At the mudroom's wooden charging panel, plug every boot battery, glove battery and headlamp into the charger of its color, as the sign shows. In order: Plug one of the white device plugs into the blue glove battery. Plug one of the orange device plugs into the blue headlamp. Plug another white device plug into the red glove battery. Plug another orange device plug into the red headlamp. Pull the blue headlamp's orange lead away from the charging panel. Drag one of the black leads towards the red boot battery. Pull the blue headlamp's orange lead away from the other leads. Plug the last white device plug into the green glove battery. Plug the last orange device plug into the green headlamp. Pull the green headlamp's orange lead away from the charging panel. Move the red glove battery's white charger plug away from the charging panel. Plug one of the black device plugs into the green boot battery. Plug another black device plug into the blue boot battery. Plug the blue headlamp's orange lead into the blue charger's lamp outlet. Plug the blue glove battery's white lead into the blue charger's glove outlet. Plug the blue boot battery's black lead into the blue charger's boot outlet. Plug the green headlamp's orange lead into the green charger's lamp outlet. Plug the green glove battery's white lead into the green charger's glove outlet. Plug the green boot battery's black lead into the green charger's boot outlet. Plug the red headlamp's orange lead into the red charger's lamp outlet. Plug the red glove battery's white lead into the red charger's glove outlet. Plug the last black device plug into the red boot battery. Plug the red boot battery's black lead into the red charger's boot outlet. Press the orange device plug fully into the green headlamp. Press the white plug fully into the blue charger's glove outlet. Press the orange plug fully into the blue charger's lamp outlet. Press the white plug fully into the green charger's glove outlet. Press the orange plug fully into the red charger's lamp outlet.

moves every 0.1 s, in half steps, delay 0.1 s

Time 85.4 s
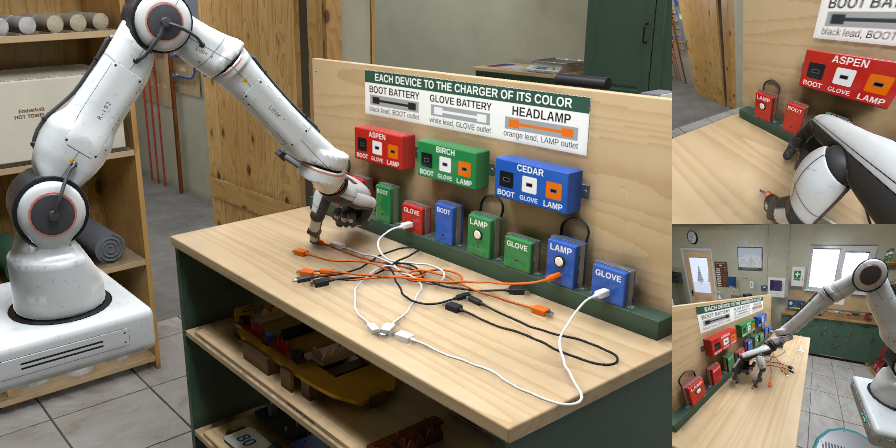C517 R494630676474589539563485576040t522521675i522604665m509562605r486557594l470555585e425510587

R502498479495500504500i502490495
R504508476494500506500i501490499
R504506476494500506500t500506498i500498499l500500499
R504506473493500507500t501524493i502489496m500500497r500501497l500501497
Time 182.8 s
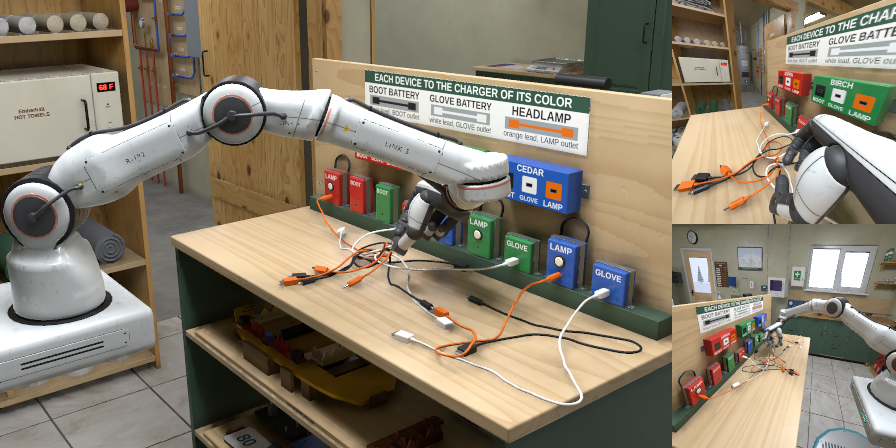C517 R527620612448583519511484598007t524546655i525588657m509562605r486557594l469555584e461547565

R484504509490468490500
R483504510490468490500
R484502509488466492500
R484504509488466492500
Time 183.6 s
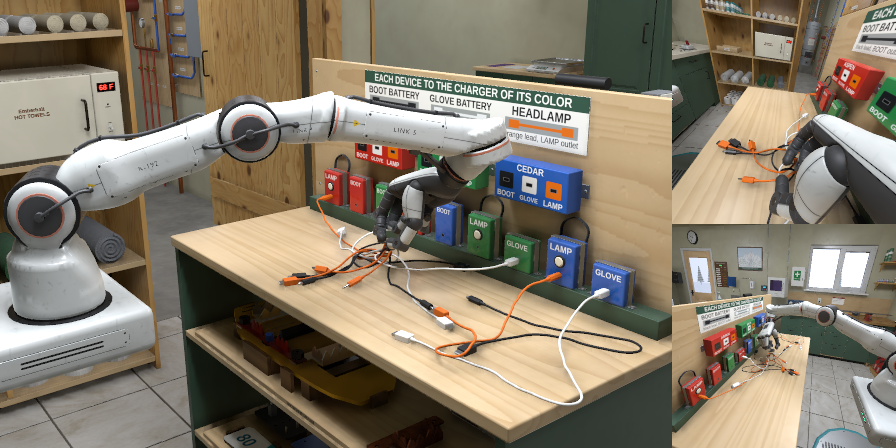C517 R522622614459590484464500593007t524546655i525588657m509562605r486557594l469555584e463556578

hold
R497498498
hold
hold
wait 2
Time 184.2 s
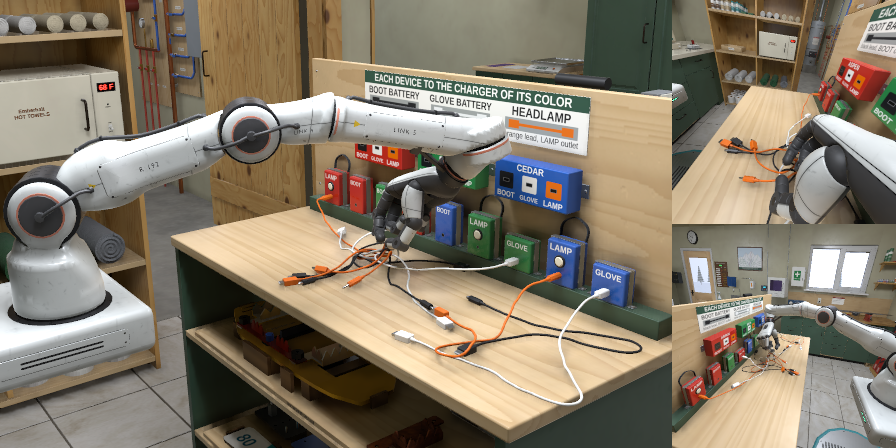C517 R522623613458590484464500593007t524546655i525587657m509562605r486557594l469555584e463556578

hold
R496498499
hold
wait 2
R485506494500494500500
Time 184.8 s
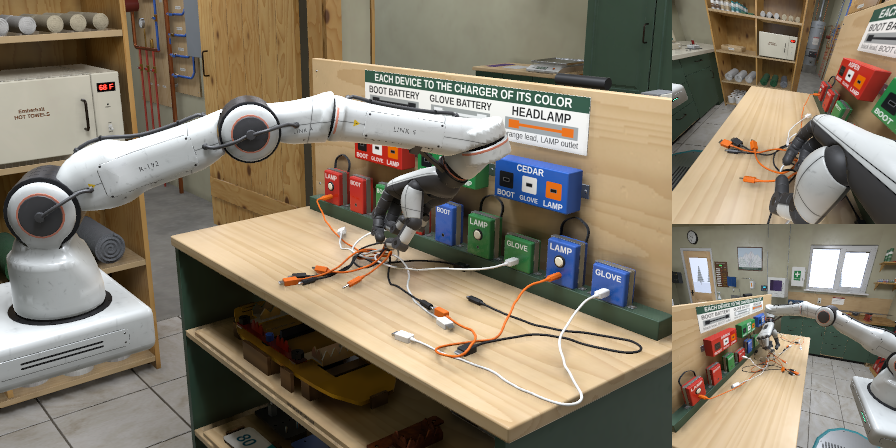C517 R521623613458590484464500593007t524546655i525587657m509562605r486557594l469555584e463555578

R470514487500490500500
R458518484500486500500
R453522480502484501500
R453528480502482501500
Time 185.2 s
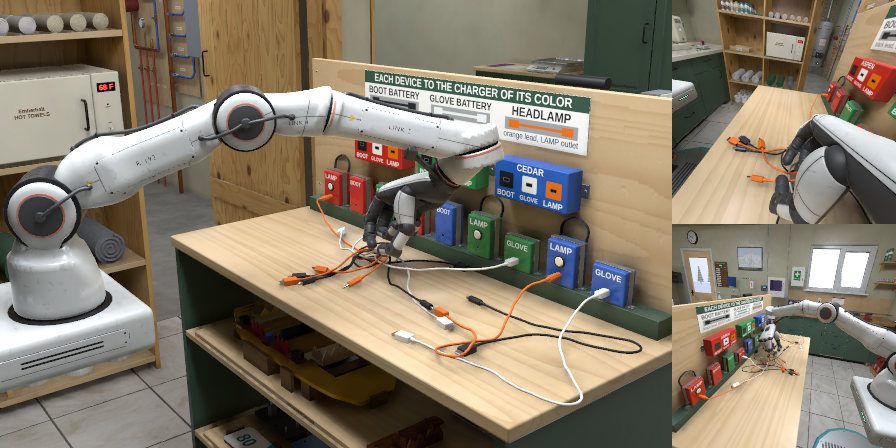C517 R515626611460589481456499590007t524546655i525588657m509562605r486557594l469555584e460547578

R456534483502482501500
R469536489500486500500
R486536495500492500500
R496534499
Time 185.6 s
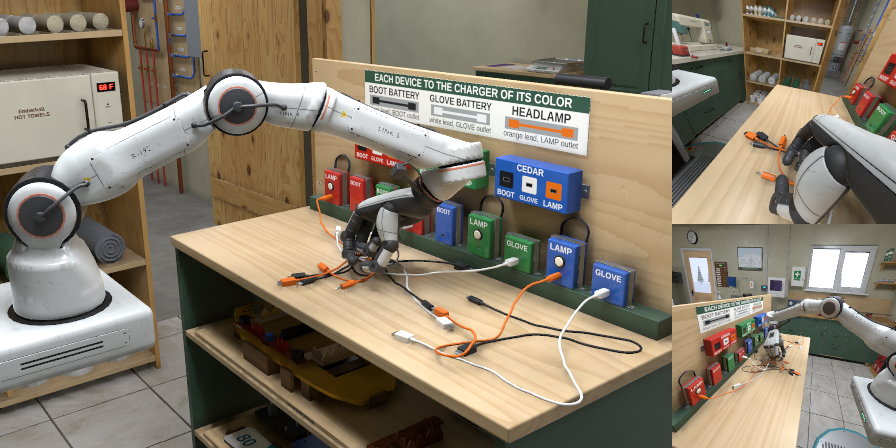C517 R508634607462589477446499584007t524546655i525587657m509562605r486557594l469555584e458545579

R497528501
R497522498
R498516499
R498508499r500500501
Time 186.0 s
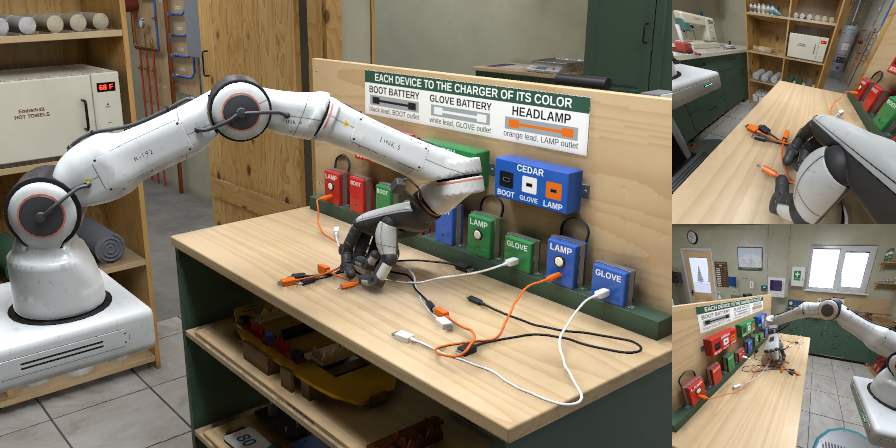C517 R508640607462589477446498584007t524546655i525587657m509562605r486557594l469555584e459547579

Rm500500501
Rt500505500i500495500
hold
Ri499500500
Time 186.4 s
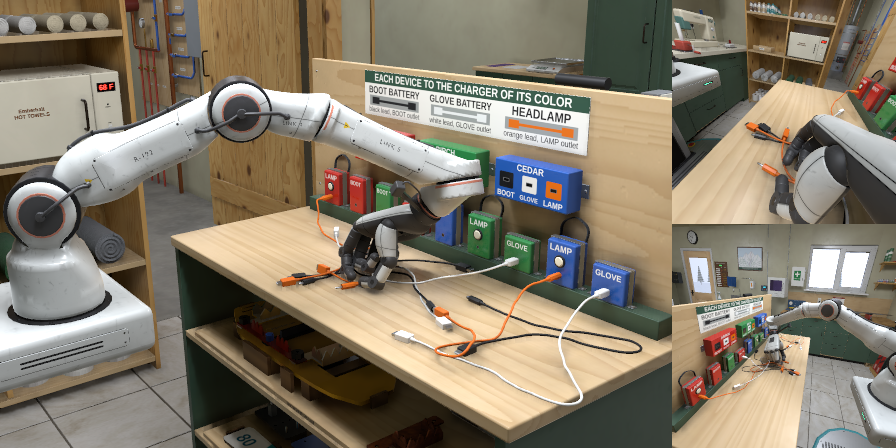C517 R508640607462590477446498584004t525548654i525585656m509561605r486557594l469555584e459547579

Rt500503500i500502500l501500500
hold
Rt500503500
Rt500503500
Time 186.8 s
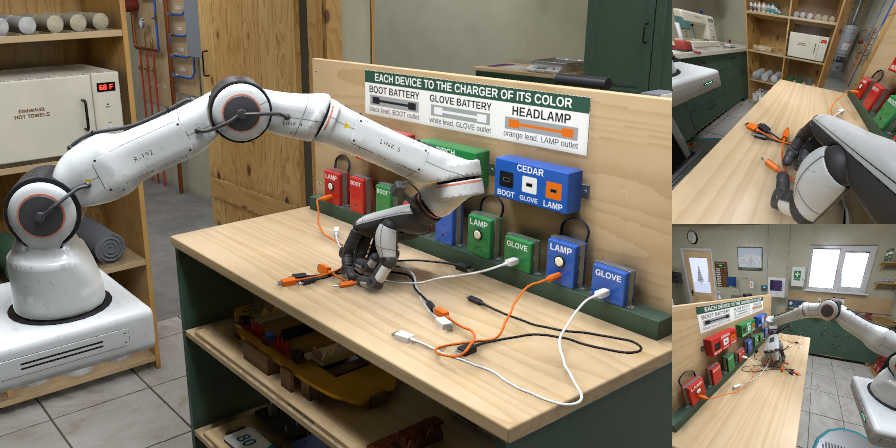C517 R508640607462590477446498584001t525552654i526586656m509562606r486557594l470555584e459547579

hold
Rt499503500
hold
hold
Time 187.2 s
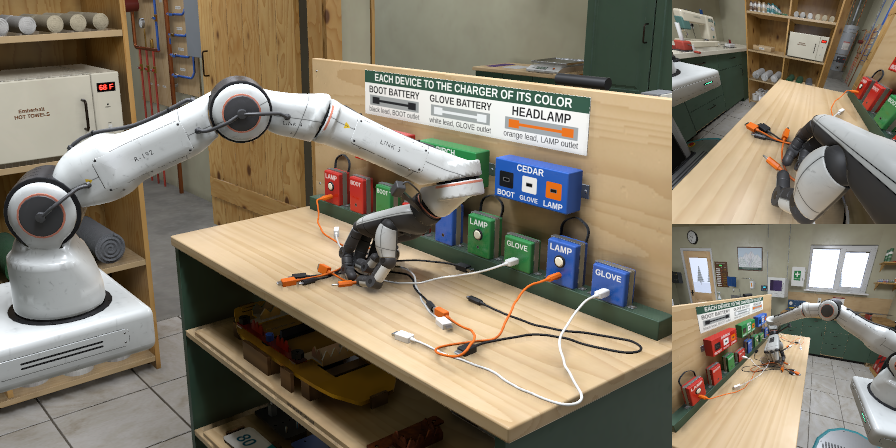C517 R508640607462590477446498584000t525555654i526586656m509562606r486557594l470555584e459547579

Rt500503500
hold
hold
Rt499503500
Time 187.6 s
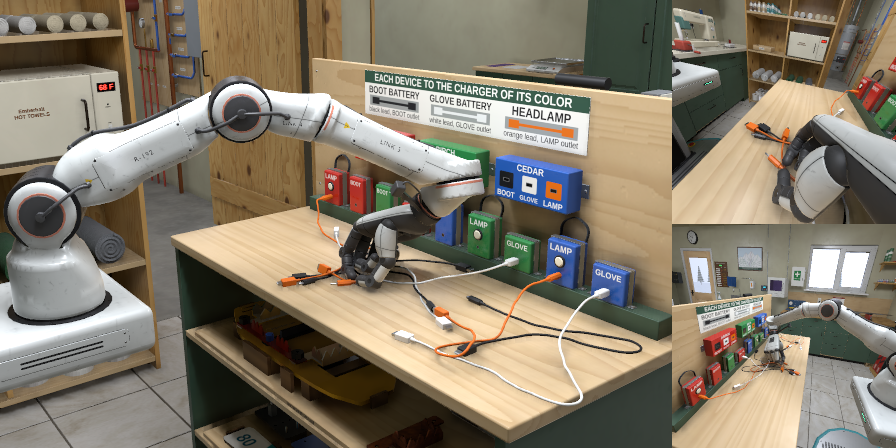C517 R508640607462590477446498584000t525557654i526586656m509562606r486557594l470555584e459547579

hold
hold
Rt500503500
hold
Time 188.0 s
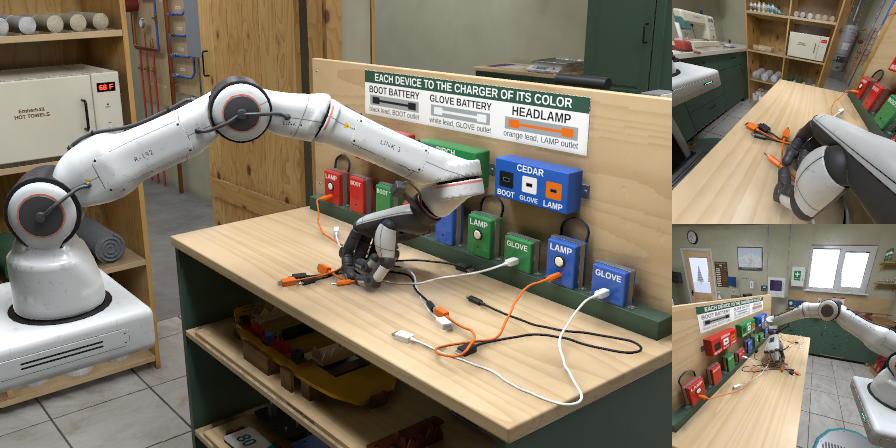C517 R508640607462590477446498584000t525559654i526586656m509562606r486557594l470555584e459547579

Rt500503500
Rt500499500i500500501r500500499
Rt500502498i500497499m500500498r500500497l500500498
Rt500504497i500494498m500499495r500500496l501500496
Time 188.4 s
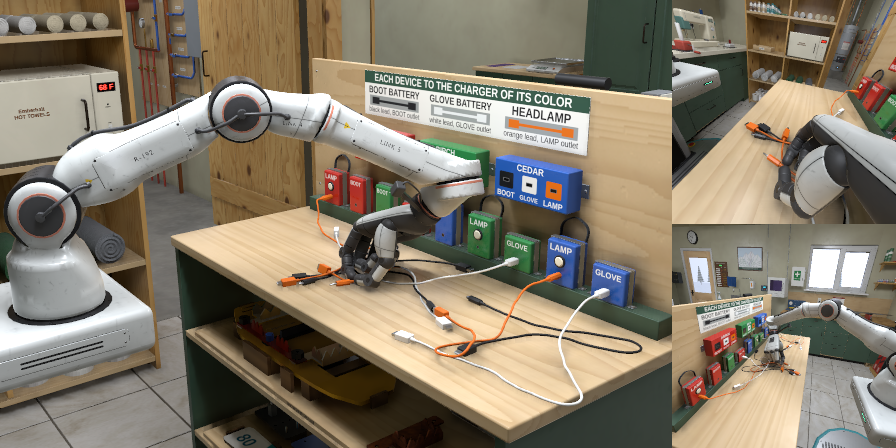C517 R508640607462590477446498584000t525561654i526585656m509562606r486557594l470555584e459547579

Rt501506497i501494498r500500496l501501496
Rm500500495r500500496l501501496
Rt501504499m500500495r500500496l501501496
Rt500501500i500499500m500500496r500501496l500501497
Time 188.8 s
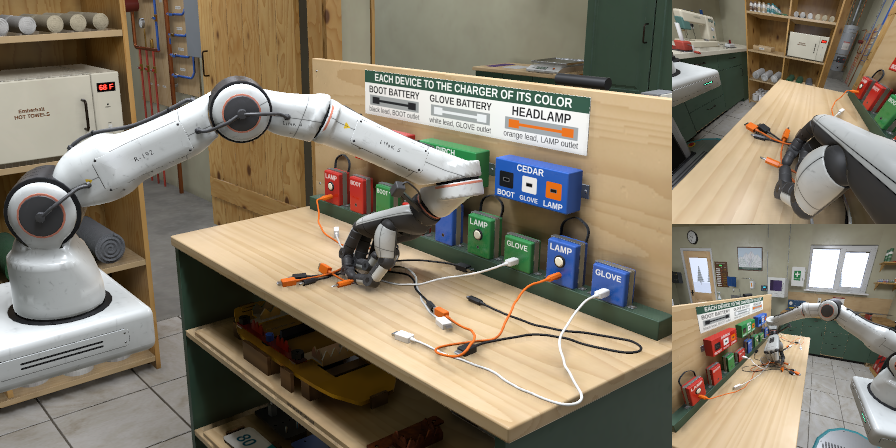C517 R508640607462590477446498584000t525563653i526584655m509561599r486557588l470556579e459547579

Rm500501496r500501497l500501498
Ri500498500m500502498r499502498
Rm500501500
Rr500501500l500500501
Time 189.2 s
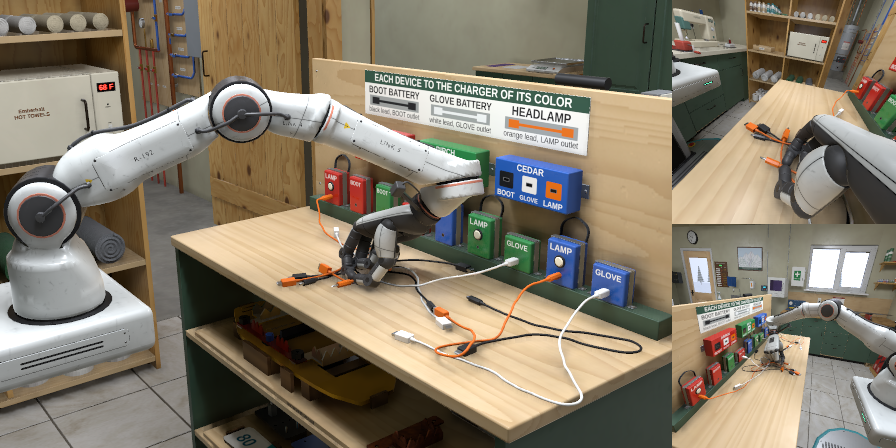C517 R508640607462590477446498584000t525563654i526584656m509563595r486559585l470558577e459547579

R498498499
Rm500500501r500500501l501499501
R497498498t500495500i499500500m500500503r500499503l501499502
Rt499487501i499503500m500502505l500500504
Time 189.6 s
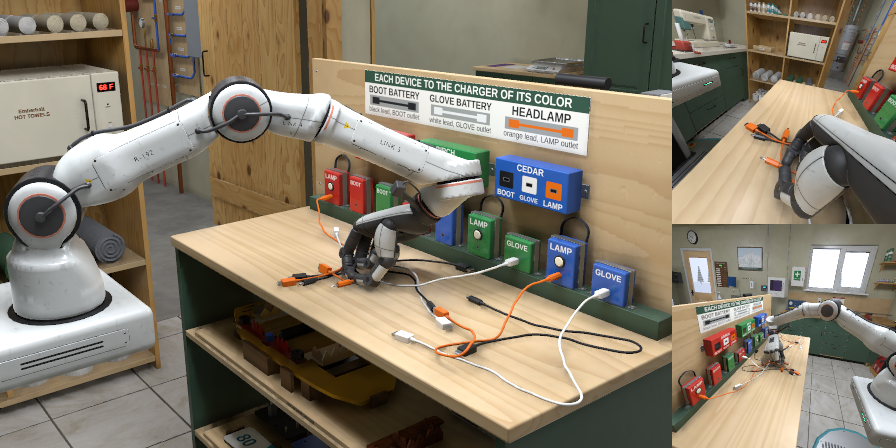C517 R508640607462589477446498584000t525561654i526584656m509562597r486559587l470557578e459547579

R498498499t499484501i499504501m500502506r500500503l500500504
Rm500500503r500500503
Rt500495500i499503501m500500503r500499504l500500502
Ri500502501r499499505l500499502
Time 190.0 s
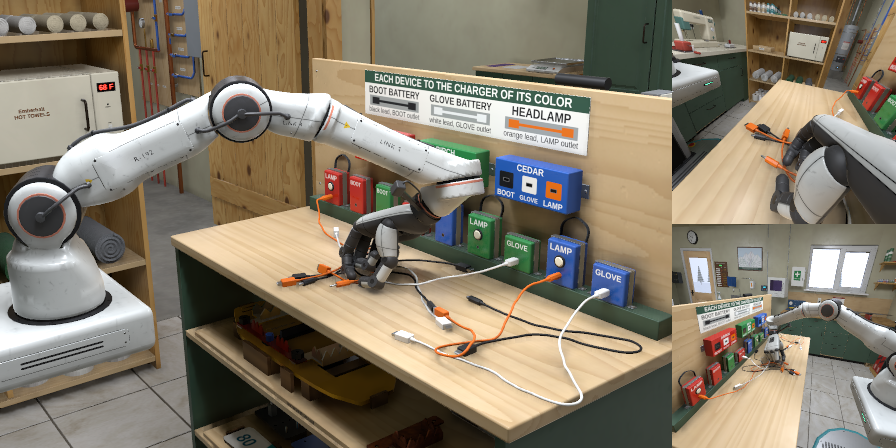C517 R508640607462589477446498584007t524546655i525587656m509563602r486558591l469557582e459547579

Rm500500502r499499505
R498496499m500499502r500500505l501499501
R498488499r500500503l501499501
R496482499i499501500m500499502
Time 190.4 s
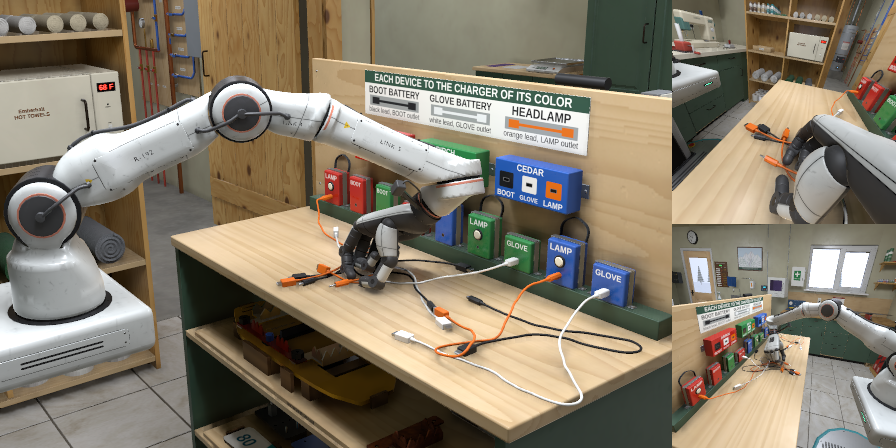C517 R508639607461589477446498584008t524546655i525588657m509562605r486557597l470555584e459547579

R492478497i499500500
R491482496i500499499r500500499
R495490497r500500498
Ri500499500r500500497
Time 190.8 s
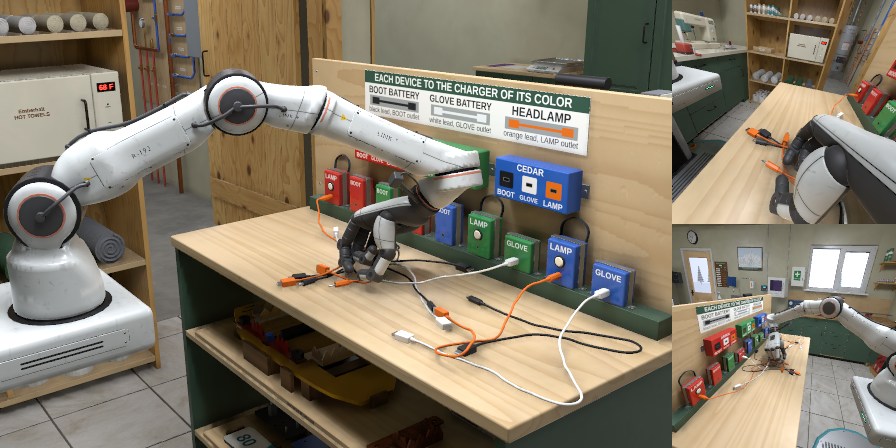C517 R507636607462589477446498584008t524546655i525588656m509562606r486557596l470555585e458544578

hold
hold
R489498498500510500500
R482498498500520500500
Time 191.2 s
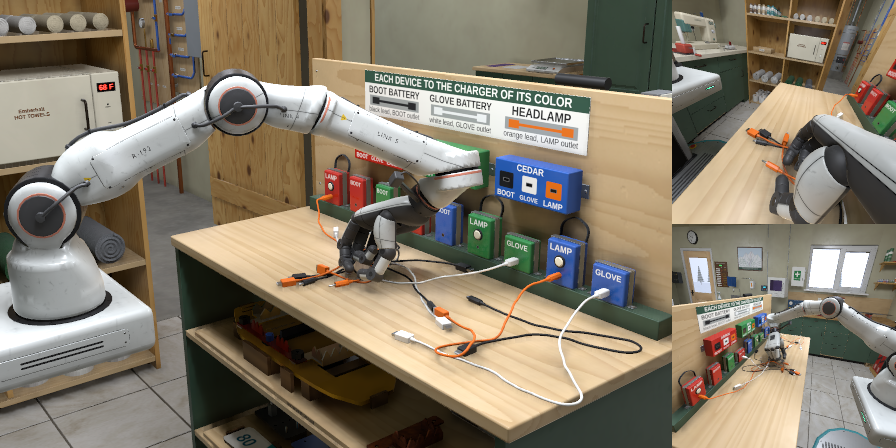C517 R506636607461589478448498586008t524546655i525588657m509562606r486557594l470555585e458543578

R478498497500520500500
R478500500500514500500
R484510499501508498500
R493520500
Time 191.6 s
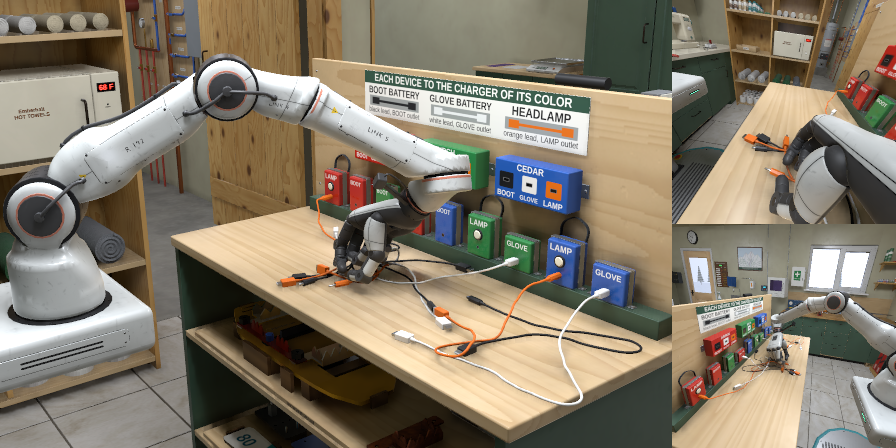C517 R502637607459589482458499591008t524546655i525588657m509562606r486557594l470555585e455537575

R498520499
R498516499
R498508499
hold
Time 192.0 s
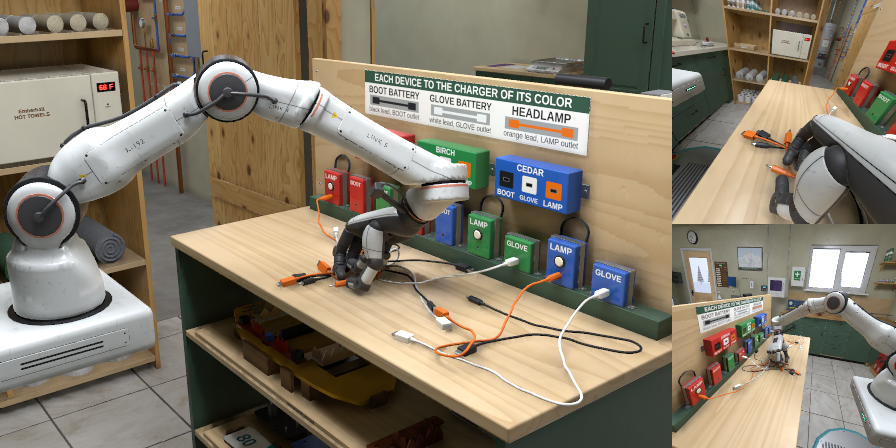C517 R502640607459590483458498591007t524546655i525588656m509562606r486557594l470555585e455538575

Rt500505500i500495500
hold
Ri500501500
Rt500503500
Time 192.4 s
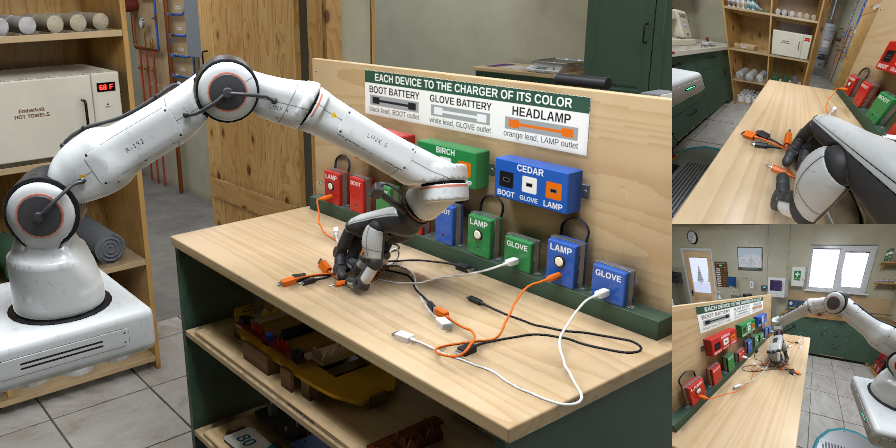C517 R502640607459590483458498591002t524550655i525585656m509562606r486557594l470555585e455538575

hold
Rt500503500
Rt500503500
Rt500503500
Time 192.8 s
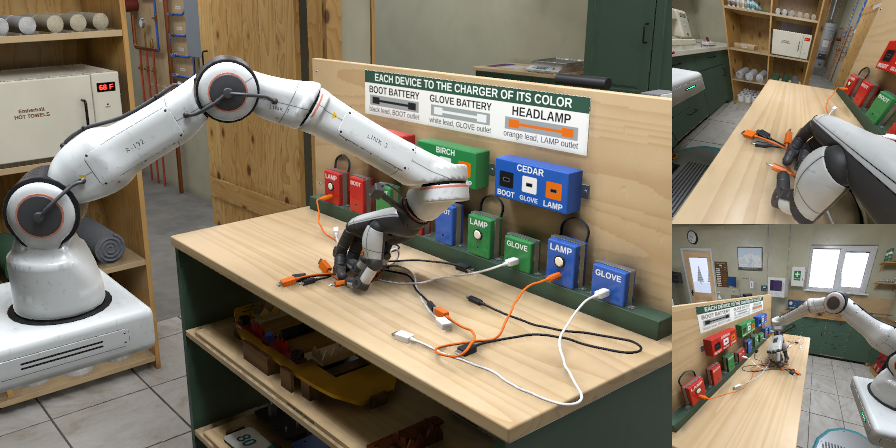C517 R502640607459590483458498591000t524553655i526587655m509562606r486557594l470555585e455538575

Rt500503500
Rt500503500
Rt500503500
Rt500503500
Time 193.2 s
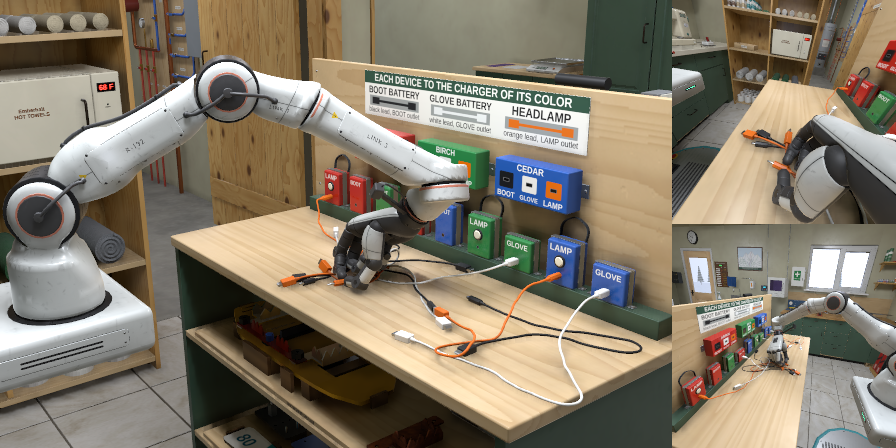C517 R502640607459590483458498591000t525557655i526587655m509562606r486557594l470555585e455538575

Rt500503500
Rt500499500
Rt500501498i500498500m500500498r500501498l500501499
Rt500502498i500497500m500500496r500500496l501501497
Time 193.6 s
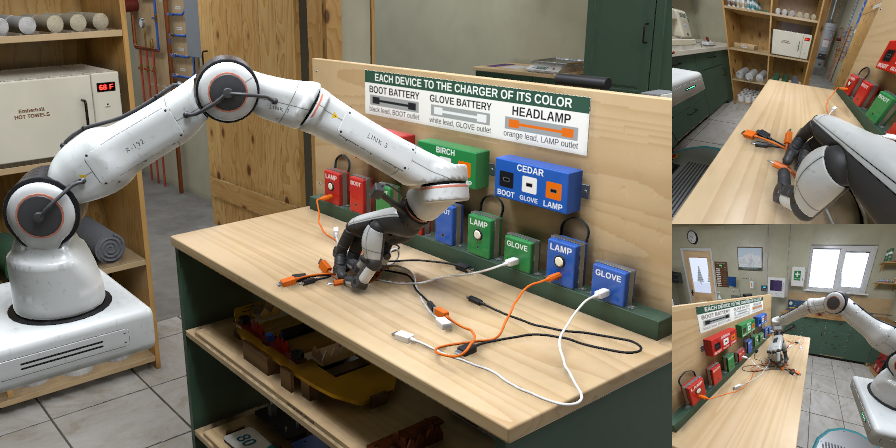C517 R502640607459590483458498591000t525558655i526587655m509562605r486557594l470555584e455538575

Rm500499495r500500496l501501496
Rm500500495r500500496l501501496
Rm500500496r500501497l500501497
Rm500501497r500501497
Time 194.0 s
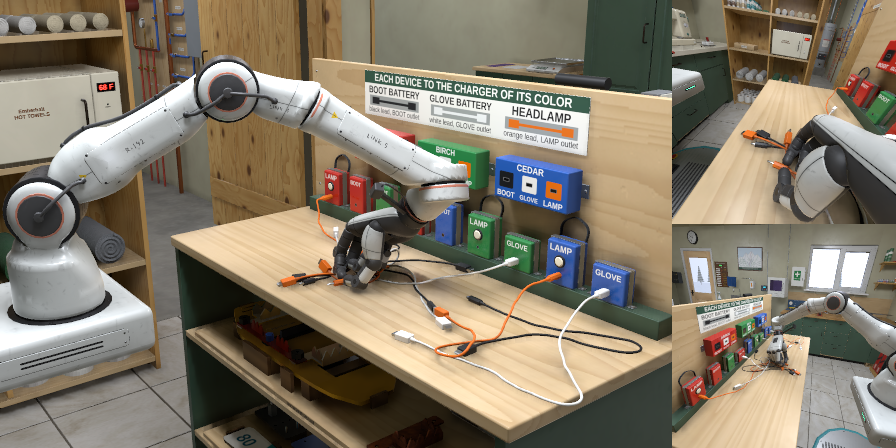C517 R502640607459590483458498591000t524558654i525586655m509562599r486557588l470557579e455538575

Rr500501498
R497496498r500501499
R497486498m500500502r500500501l501499501
R498476499499502502500i500498499
R500468500500508500500t500503499i500497499
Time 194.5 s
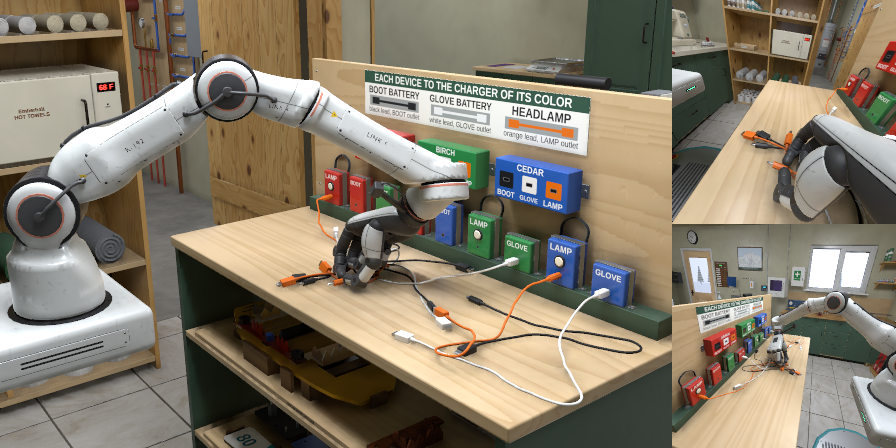C517 R502638607459590483458498591000t524559654i525586656m509562598r486558588l470557579e455537575

R501468498501518498500
R505476496503528499500t501504498i501496498m500500498r500501498l500501499
R508484496503534502500t501505498i501495498m500500497r500501497l500501498
R509488497503536502500m500500497
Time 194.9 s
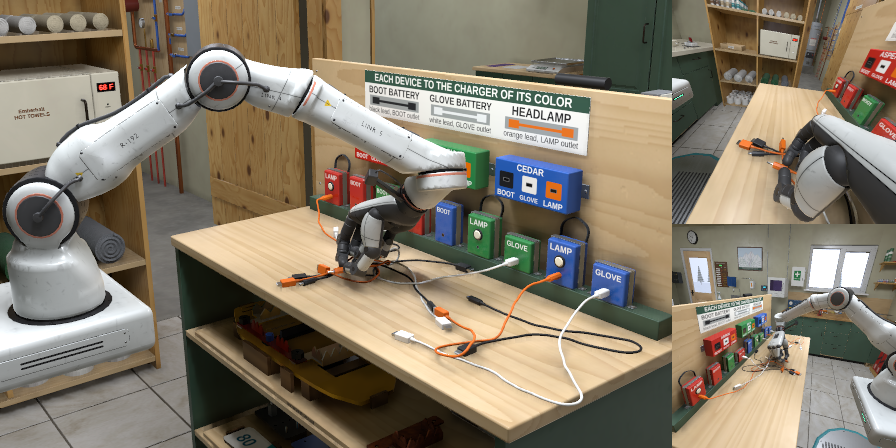C517 R503633607457590490473497596000t524559654i525585656m509562598r486558587l470557579e452532571

R511488498503536499500t501506497i501494498
R511490498503536499500t501507496
R513490499503536499500i501493497
R513492499502536501500t501508496i501492496
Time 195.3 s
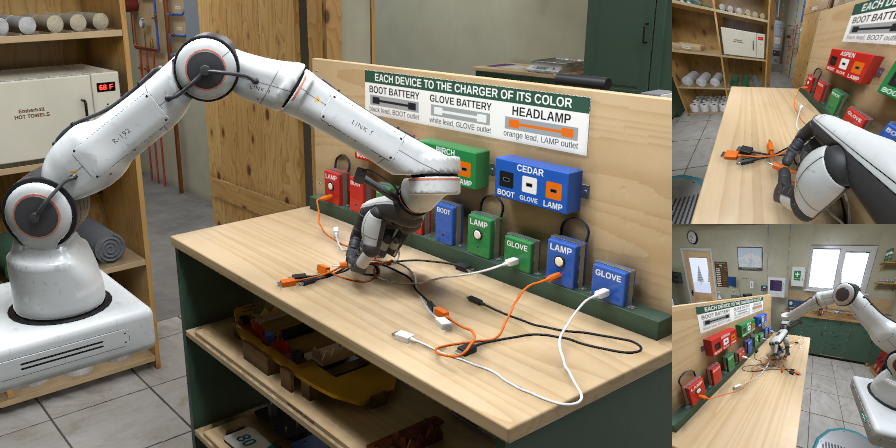C517 R506631607455589504500495600000t524559654i526585656m509562596r486558585l469557578e448527567

R514492497502536501500t502509496
R512494496502536501500t502509495i502491496
R514494497502536501500t502510495i502490496
R514494497502536501500
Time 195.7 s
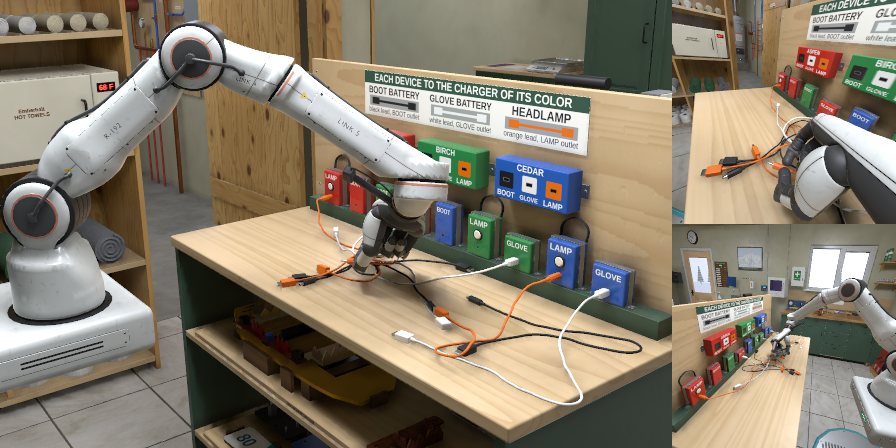C517 R509630608456588517527495596000t524559654i526585656m509562596r486558585l469557578e444522563

R514496497500536500500t502511494i502489495
R513494499499536502500t502512493i502488494l501500499
R514494500499536502500
R516496498499536502500t503514493i502487494m500500499r499501499
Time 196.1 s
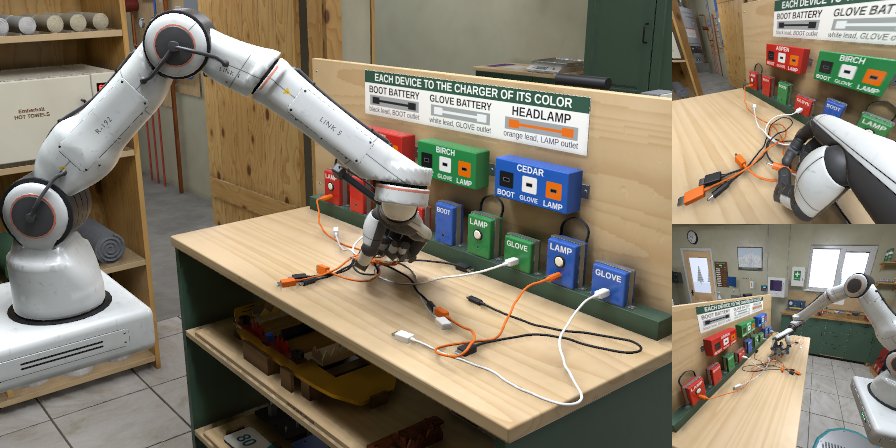C517 R513629608461587529552496585000t524559654i526585656m509562596r486558585l470557577e439517562

R516496498499536502500
R516496498499536502500t503515492i502486493m500501499r500501499l500500499
R516494498497536501500
R516494498497536501500t503515491i503485492m500500499r500501499
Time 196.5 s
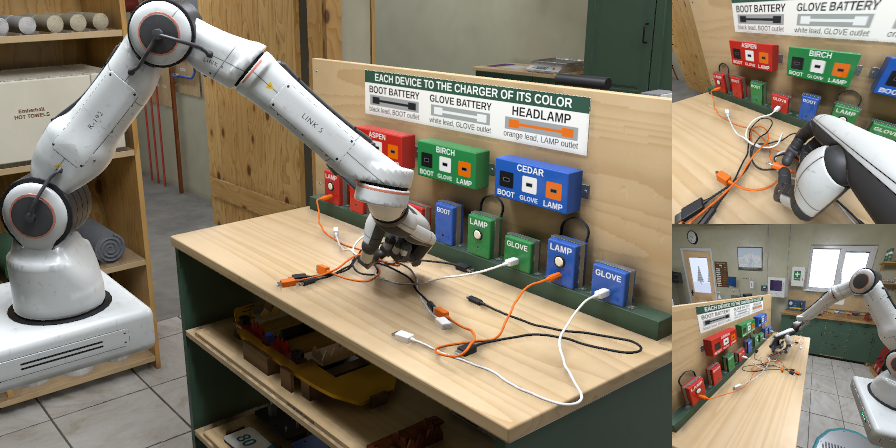C517 R518628608468587538574498568000t524559655i525585657m509563595r486559584l469557576e434513561

R517494500497536501500
R517496500497536501500t503517490i503484491m500500498r499500499l500501499
R517496500497536501500
R517496500496536499500i503483490r500500498
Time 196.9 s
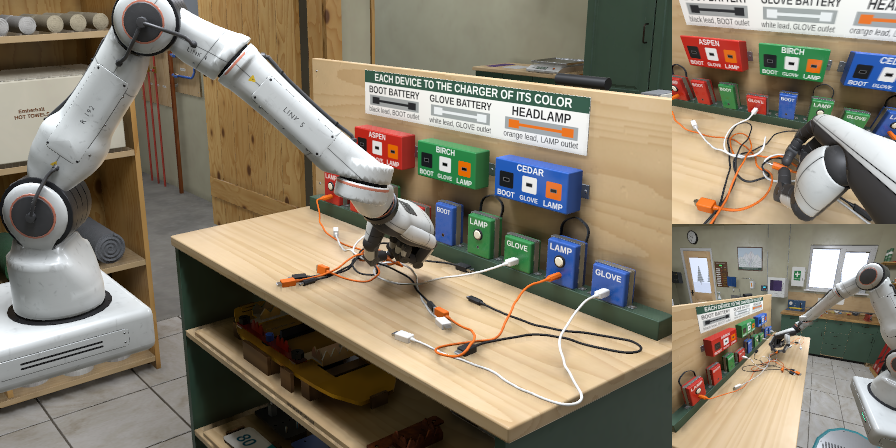C517 R522628608478587544589500545000t524559655i526585657m509563593r486560583l469558575e428509563

R518494498496536499500t504518489i504482490l501500499
R518494498496536499500
R520496499496536499500t503519488i502481489m500500499r500501499
R520496499496536499500
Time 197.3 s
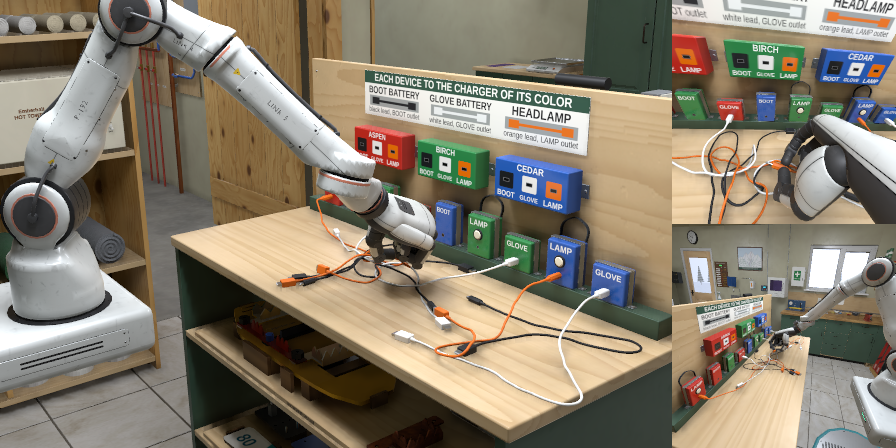C517 R528627608490588546598501519000t525559655i527584657m509563592r486560582l469558574e423505565

R520496499496536499500t503520488i503481489m500501499l500501499
R520496499496536499500t504521487m500501499r500501499
R522494500495536497500i504480489
R522494500495536497500
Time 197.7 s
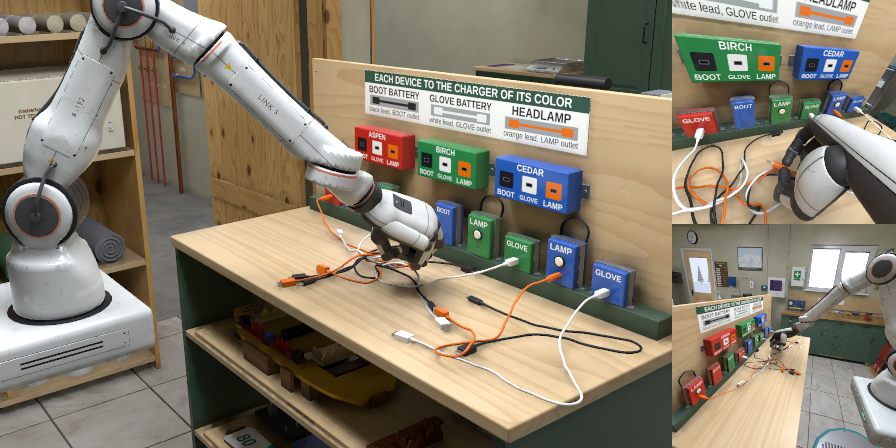C517 R533627608502589545600501492000t524560655i525584656m509564591r486561581l469559573e419504568

R522498500496536499500t504522486i504479488m500500499r499500499
R523496501496538499500
R523496501497536498500
R523496501497536498500t506523485m500500499r500501499l500500499
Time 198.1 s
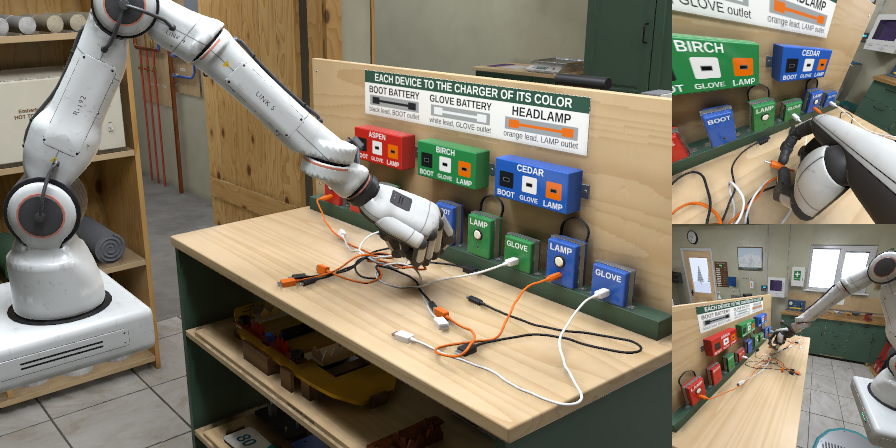C517 R539627607515590541594500465000t522560654i537581655m509564590r485561580l469559573e419504572

R523496501497538498500
R522496503497538498500t510522486i492482489
R524498504498536499500
R525500505498538499500t513523485i495479487
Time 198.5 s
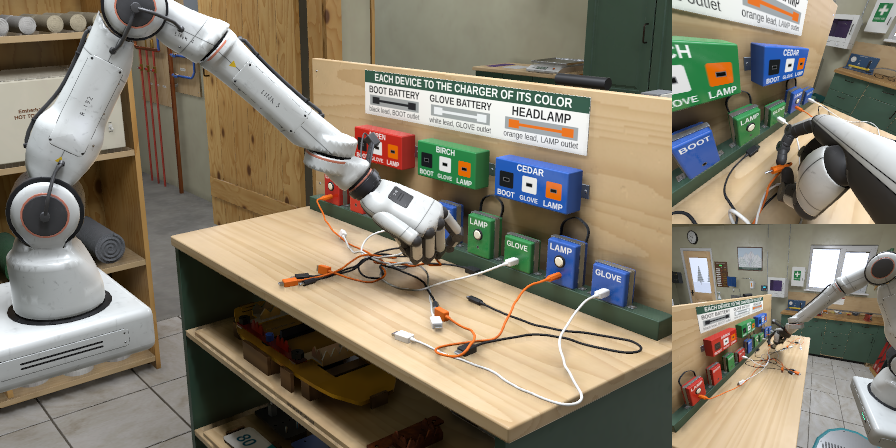C517 R545626607527590533580498440000t518562654i532582656m509564589r486561580l468559572e422506578

R523502508499534497500
R523506513499526497500
R518506512498518499500
R508504506i504477486r500500499
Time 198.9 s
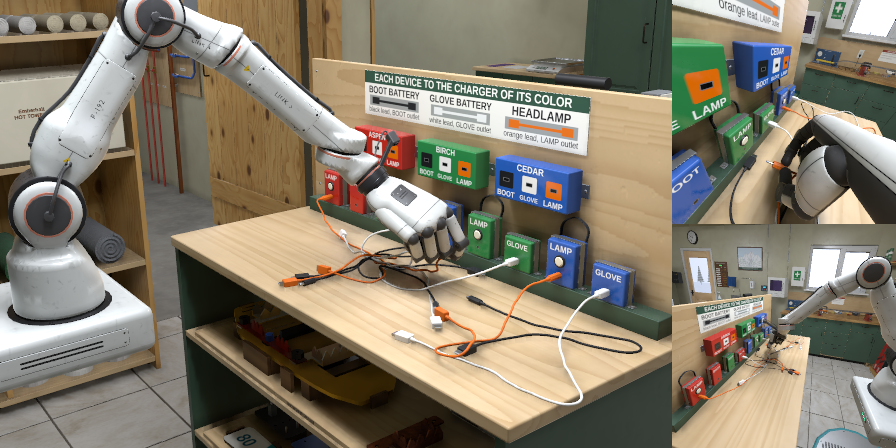C517 R551627609534590526565497424000t524560655i526584658m509564589r486561580l468559572e427511583

hold
Rt508524485i504479488m500500499
Rt508520488i504483491m500501498r500501498l501501499
Rt507516491i502487493m500501497l500501498
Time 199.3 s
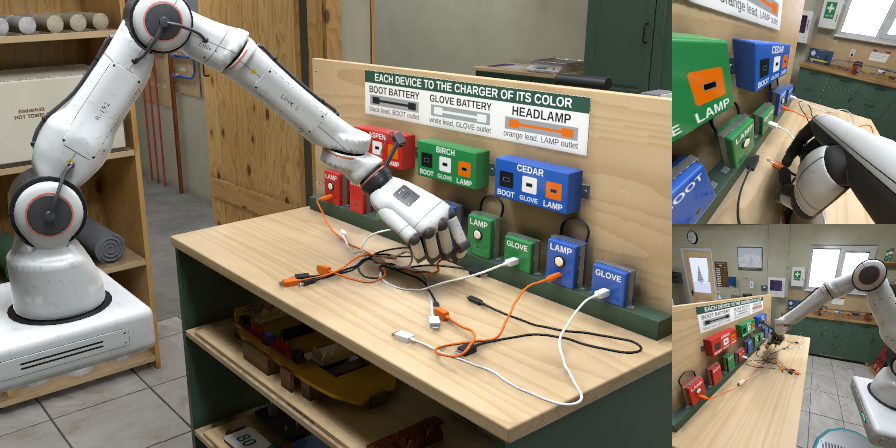C517 R551628609535590525563497423000t525560655i528583658m509564589r486561579l468559572e427511584

R500498500t505513492i498489493m500501499l500501499
R503496499m500500501r499500500
Rt505514492i501489494l501499501
hold
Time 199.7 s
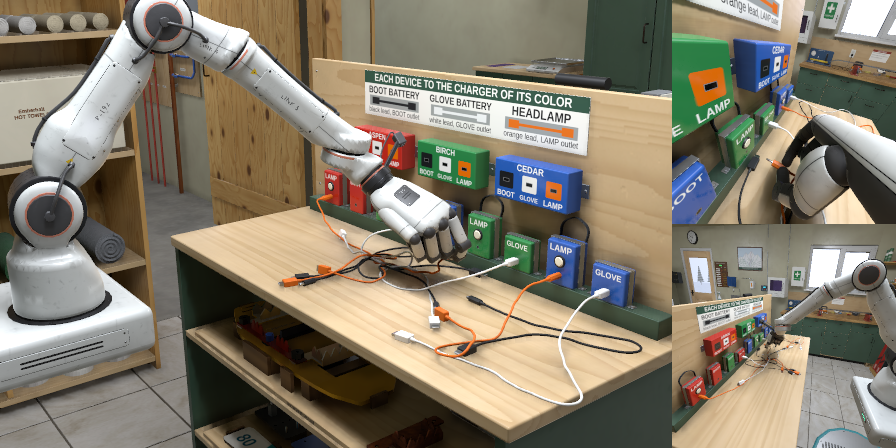C517 R552628609535590525563497423000t527559655i525584657m509565588r485562578l468560571e428511584

hold
hold
hold
R517504514496502502500t502514492i502490495m500499501r500500501l501500501
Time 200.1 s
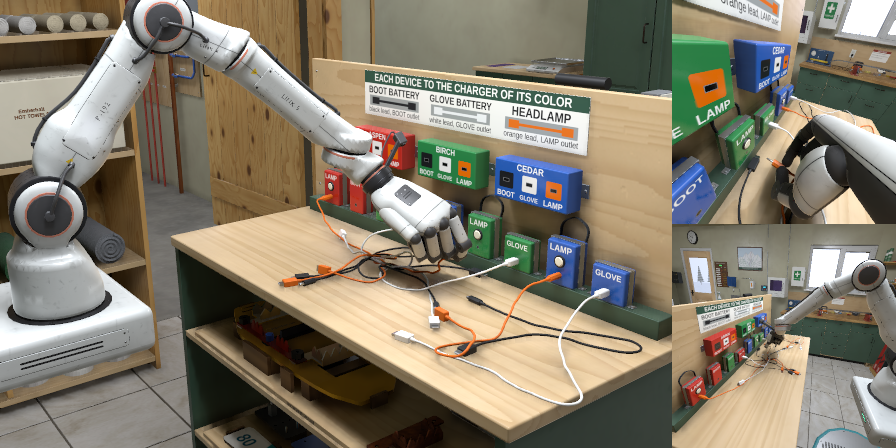C517 R552628609535590525563497423000t528559656i525584657m509565588r485562578l468559571e428511584

R535508526494506506500
R528508523t501515492i502489495
Rt501517490i502486493
Rt502519488i503484491
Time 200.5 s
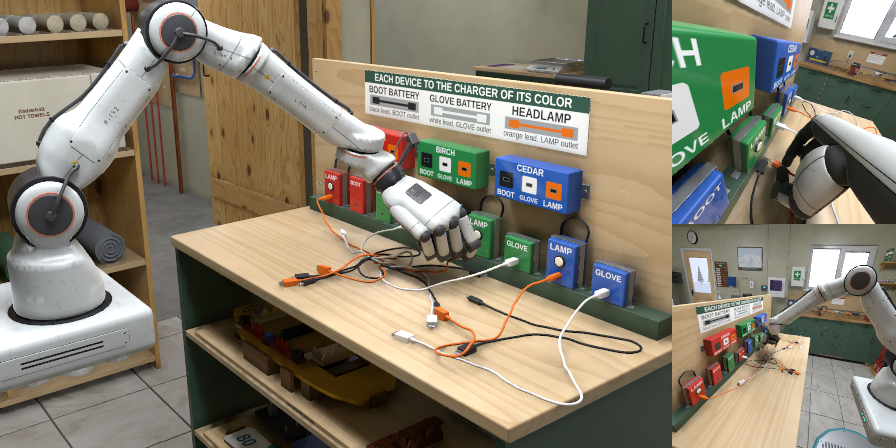C517 R557630613533592521561496421000t528560656i525584657m509564589r485561580l468559572e432516587

Rt501515491i502488494m500501499r500500499l500500499
Rt501513492i502490495
Rl501500500
R500498500
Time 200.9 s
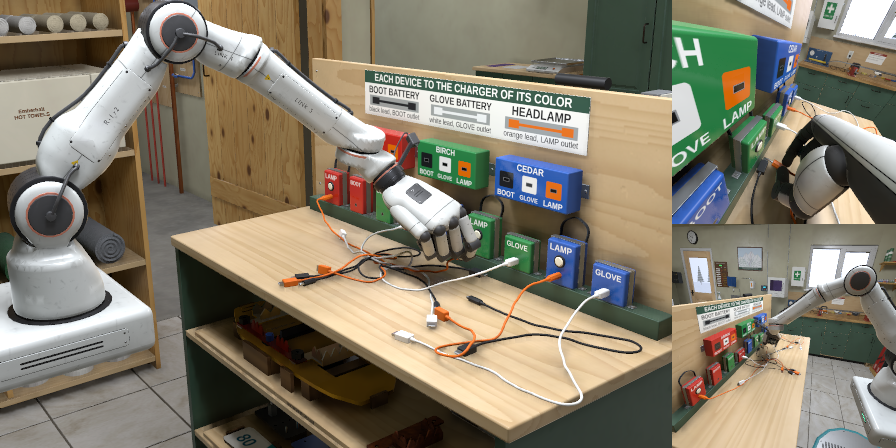C517 R557629613533592521561496421000t528560656i525584657m509565588r485561579l468559571e432516587

R508500506
R515500513500502500500
R515500513
R510498510
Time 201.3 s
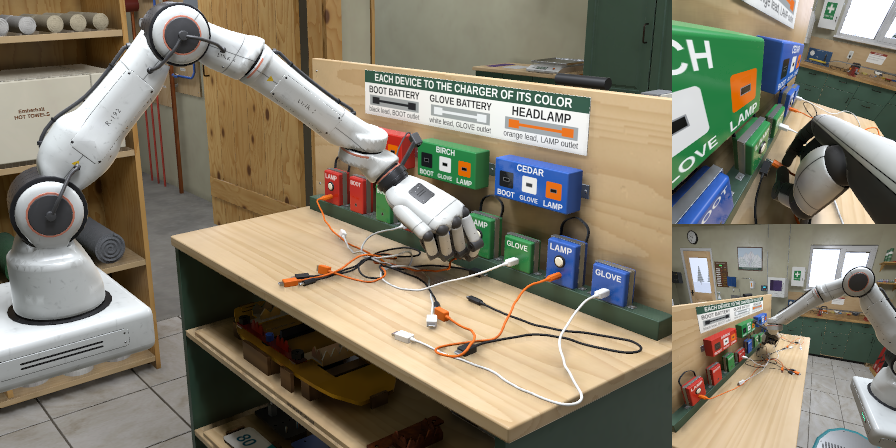C517 R559630615533592521561496421000t528560656i525584657m509565588r486561579l469559572e434518589

R507498504i502489495m500499501
R504498505t500513492
R504500505500504500500
R504498508500508500500t501516491i503487494
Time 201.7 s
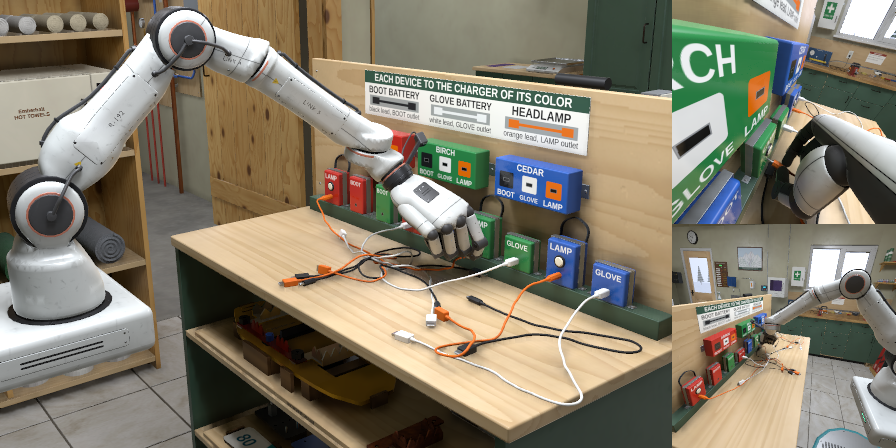C517 R561630616533592521560496420000t527560656i525584657m509564589r486561579l469559572e435519590

R503500507500506500500t502518489i503485492
Rt502520487i503482490
Rt502522486i503480489
Rt503524484i505478487
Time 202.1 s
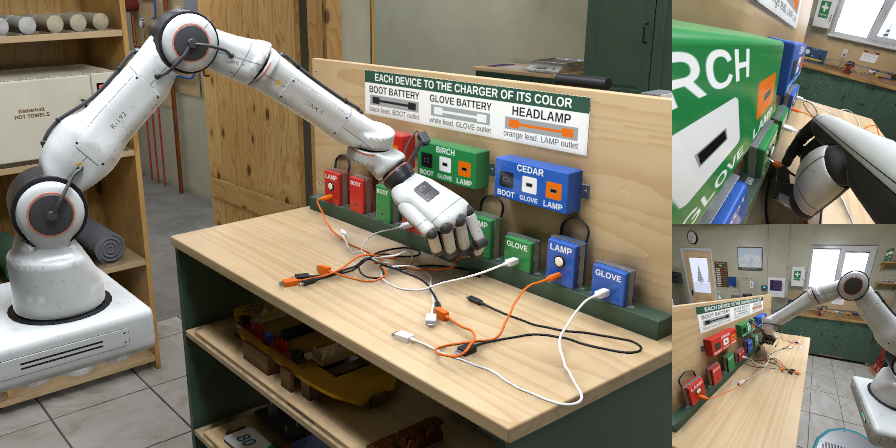C517 R561630617534592520557496418000t527560655i525584657m509564589r486561579l469559572e436520591

R500498500t504528481i506475484
R502488501500500500500t504531478i506471482
R502478501500502500500i506471481
R503480502500504500500t505531478
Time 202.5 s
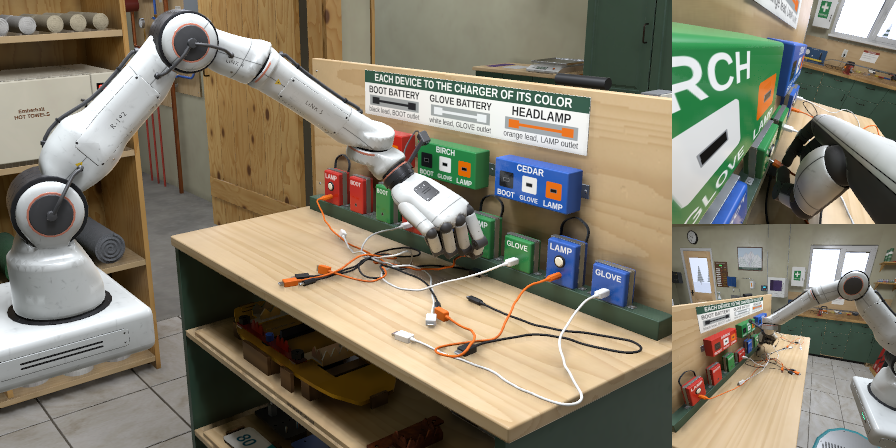C517 R561629617534592519557496418000t526560655i525584657m509564589r486561579l469559572e436520591

R505486503501504498500
R506492506501504498500
R507492507501504498500
R507494507
